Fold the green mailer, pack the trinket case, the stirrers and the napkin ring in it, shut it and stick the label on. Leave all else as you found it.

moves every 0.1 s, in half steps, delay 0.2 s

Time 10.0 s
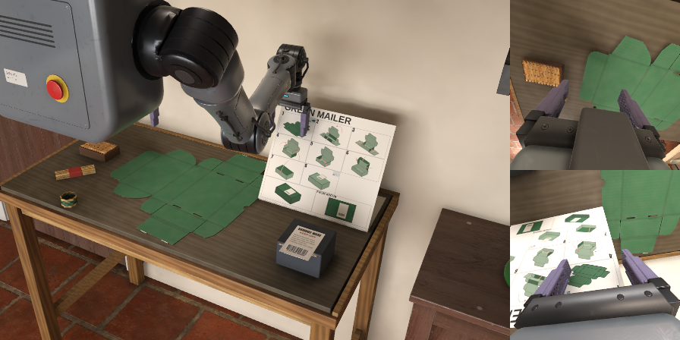C532 R531677599500600500411500546094e501634514 L417692640500600500589500454094e386645555

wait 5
Re499492510
hold
Re502486515
hold
Re508484514
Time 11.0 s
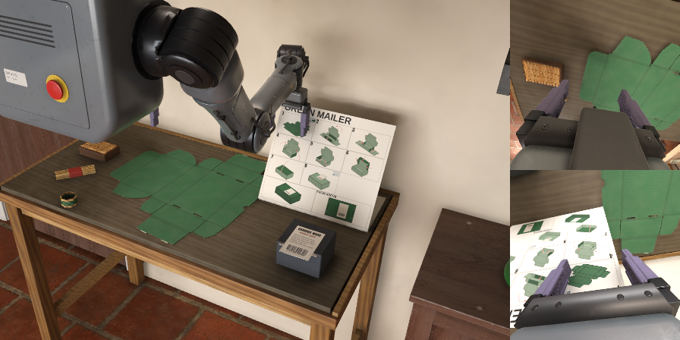C532 R531677599500600500411500546094e501633515 L417692640500600500589500454094e386645555

Re510480517
Re513480518
Re514480517
Re515478514
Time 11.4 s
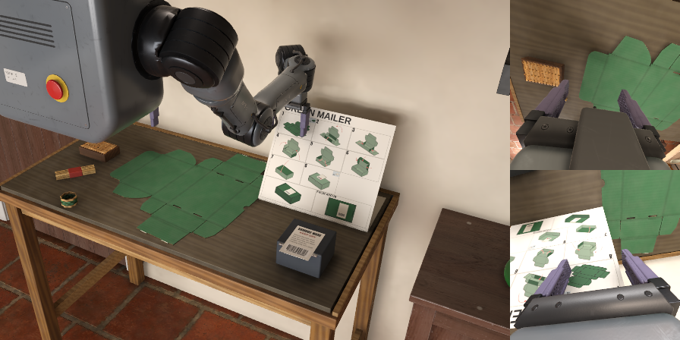C532 R531677599500600500411500546094e503629518 L417692640500600500589500454094e386645555

hold
hold
hold
hold
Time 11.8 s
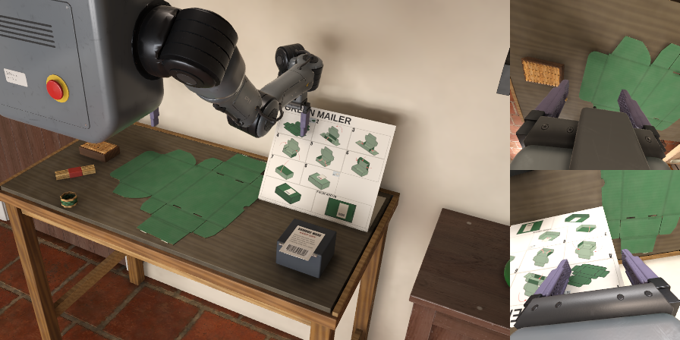C532 R531677599500600500411500546094e505626521 L417692640500600500589500454094e386645555

hold
R492500491507498496460 L505498488503500498500
R484500477516496491460 L510496473507500496500
R471506457524494486460e444568442 L515496450510500494500
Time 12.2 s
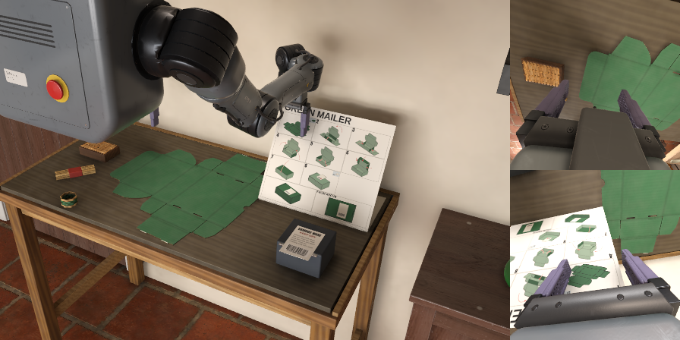C532 R531677599500600501411500546094e505626521 L417692640500600500589500454094e386645555

R462506446533492481500e444582410 L521494435516500491500
R461504444534490478464e473580384 L524494433517500490500
R464504449531490478500e520564373 L523494439517500493500
R465502458530490480500e571542363 L523492448515500494500
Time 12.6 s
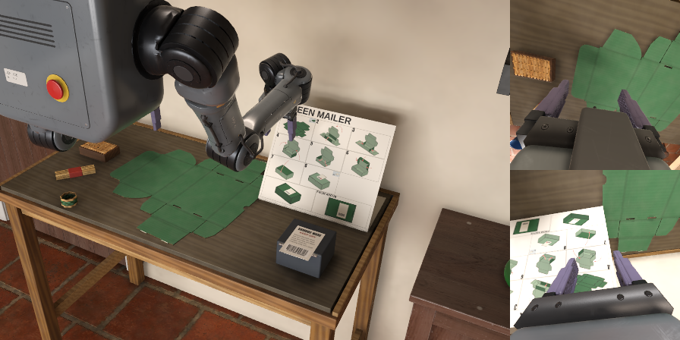C532 R524677589512597522409502542059e494640508 L421690629506599510589500454094e384650543

R463504464525490483500e606514368 L521492451514500492500
R465506467522490485500e622484391 L517494453512500493500
R469506469520492486500e629460415 L515496457510500494500
R471502473520492486500e631438439 L515496462510500494500
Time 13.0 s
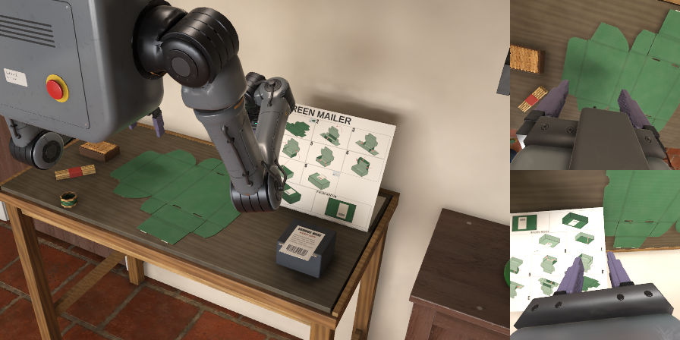C532 R516678580524587542407508536044e507649479 L426689617511597522589500454094e378654529

R475504473518492487500e627418464 L518494455512500493500
R481506474515494489500 L523492439517500490500
R487506477513496490500 L527490427521500488500
R496504484 L528488424519500489500
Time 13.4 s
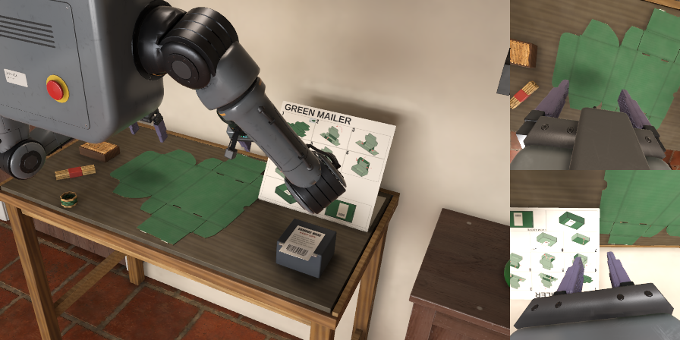C532 R510678574529578555406513532044e535637466 L429687607516594531589500454094e370655520

L529488430519500489500
L522492446516502491500
L510496465509502495500
L508498482503500498500
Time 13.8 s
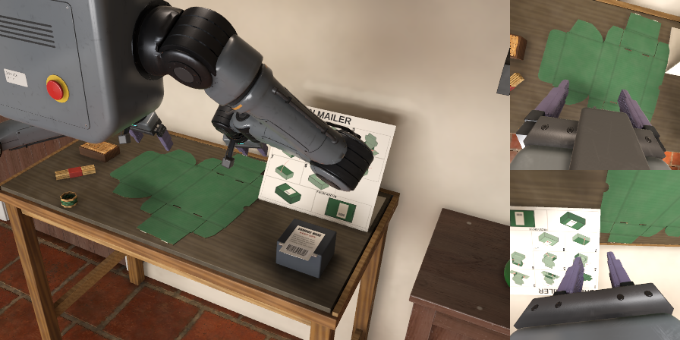C532 R508679571531575559406514531044e547625468 L436685591523587545589500454094e345650526

hold
L500500500500500500500
hold
hold
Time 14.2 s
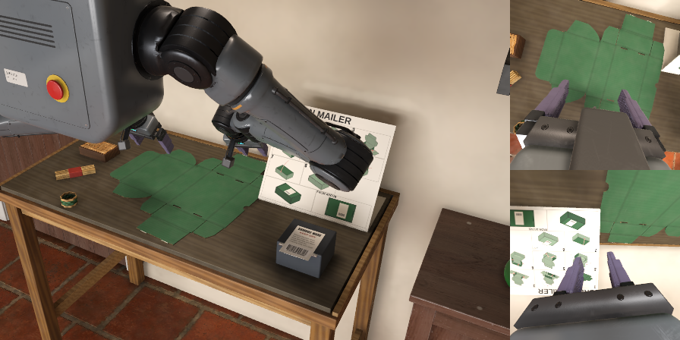C532 R509679571531575559406514531044e547626468 L437685587524585547589500454094e338645538

R498500504501496497500
R488500511499484494500e502496508
R474500524496466489500
R456502532492446482500
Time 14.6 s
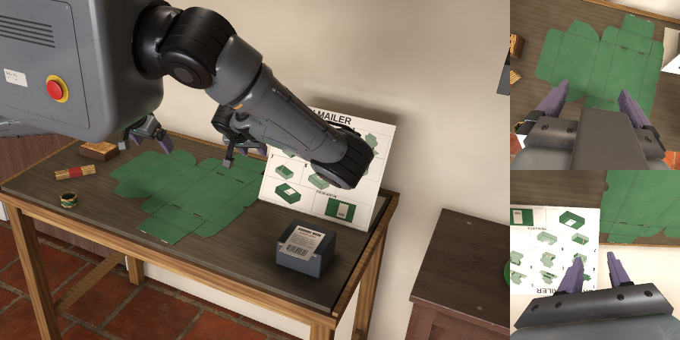C532 R508679572530574560405516528044e547625468 L437685587524585547589500454094e338645538

R443504537491426475500e509480541
R435508532489410469500e514468549
R433514520485398462500e516462556
R436522502482390460500e513458559
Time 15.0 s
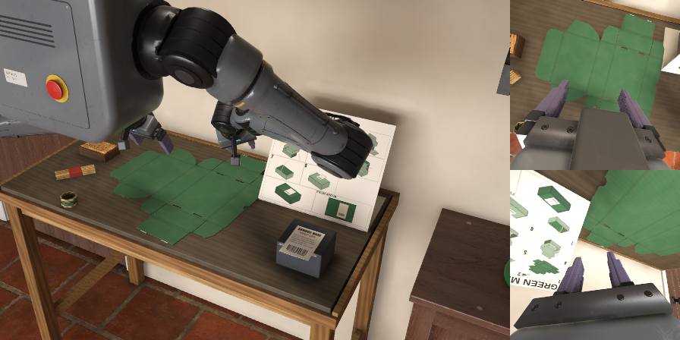C532 R498680579512574566407531482044e548623474 L437685587524585547589500454094e338645538

R447526484480386461500e511452560 L500500500
R469528465477384460500e513444559
R494524448475388464500e510438559
R515516438470398468500e507438553
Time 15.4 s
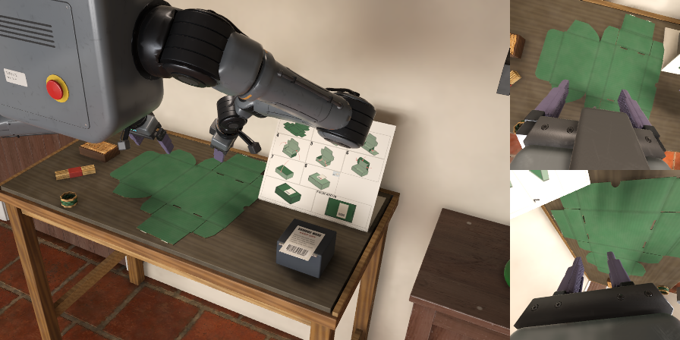C532 R485685578485583553465545418044e551614487 L437685587524585547589500454094e338645538

R534506435469408474500e507440544
R544496436469422481500e504442539
R550488442471438486500e503446533
R544484452476452491500
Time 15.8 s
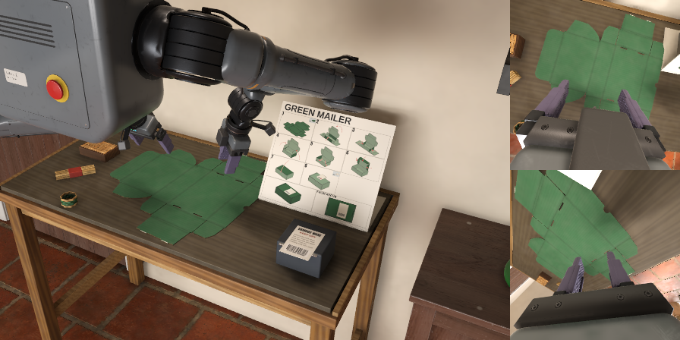C532 R489687564477596518541526413044e552601498 L437685587524585547589500454094e338645538

R533486465481466495500
R519490480489482497500
R508496493495494499500
hold
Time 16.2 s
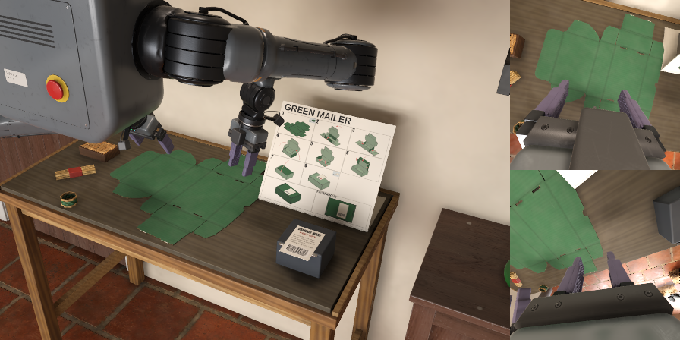C532 R498684555481598496568510428044e553592503 L437685587524585547589500454094e338645538

hold
R500500500
hold
L504498500
L514496504502502496500
L527492507506506494500e507500512
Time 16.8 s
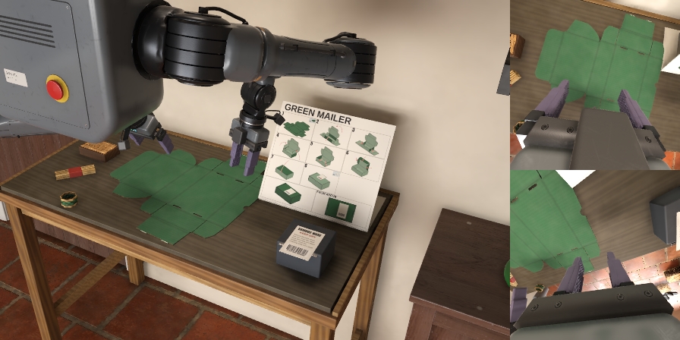C532 R499684554481598494569509429044e553591504 L437685587524585547589500454094e338645538

L542488506508510493500e510496529
L558482508510512490500e514494536
L570480506510516485500e519494537
L581478500511520482500e523492544
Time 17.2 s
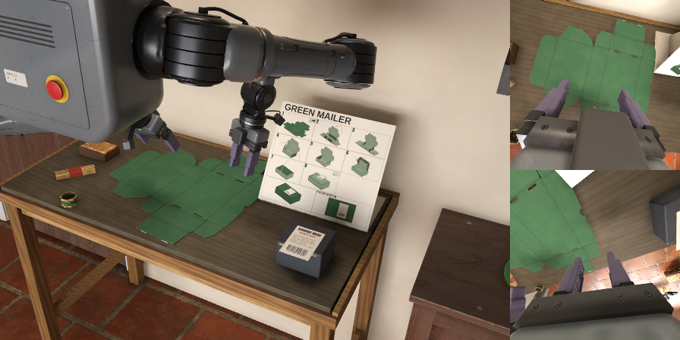C532 R498684554481598494569509428044e553591504 L443683588529582549587499450094e340645541

L586480493509524483500e527488551
L588482484506526483500e528482558
L586488476503530485500e529478562
L576496468499532487500e530472564
